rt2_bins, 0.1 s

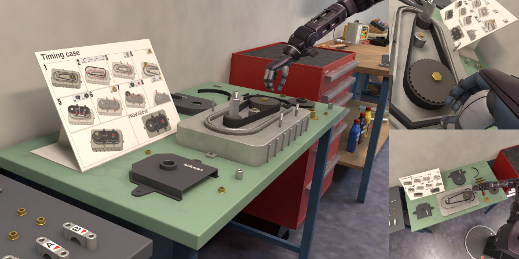R 407 -370 117, 3 7 -100, 99 11 4, 14, tips 13 26 104, 20 53 105, 5 53 105, -8 34 55, -18 34 49. Base. Camera 1012 963 455, -23 -91 -33, -97 22 7

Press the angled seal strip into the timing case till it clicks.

0 128 128 129 128 131 96 209 128 128 128 128 128 128 128 128 128 128 128 128 128 128 128 128 128 128
